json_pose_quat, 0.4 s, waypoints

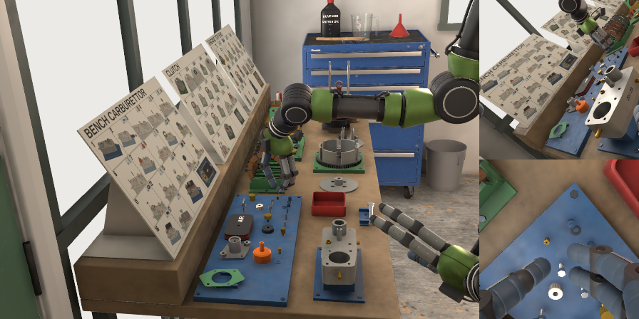R 546 -341 52, 0 0 -100, -67 74 0, 14, tips 0 -16 145, 12 15 146, -12 15 147. L 380 136 163, 56 -83 6, -51 -40 -76, 126, tips 0 75 145, 12 -74 147, -12 -74 147. Base. Camera 622 869 608, 1 -93 -37, -100 1 -6
{"right": {"position": [0.546, -0.341, 0.052], "rotation": [0.000, -0.358, 0.934, 0.002], "gripper": 0.014, "thumb": [0.000, -0.016, 0.145], "index": [0.012, 0.015, 0.146], "middle": [-0.012, 0.015, 0.147]}, "left": {"position": [0.380, 0.136, 0.163], "rotation": [0.038, 0.413, -0.548, 0.727], "gripper": 0.126, "thumb": [0.000, 0.075, 0.145], "index": [0.012, -0.074, 0.147], "middle": [-0.012, -0.074, 0.147]}, "base": [0.000, 0.000, 0.000]}

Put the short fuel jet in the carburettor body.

{"right": {"position": [0.552, -0.352, 0.043], "rotation": [0.001, -0.353, 0.936, 0.000], "middle": [-0.012, 0.015, 0.146]}}
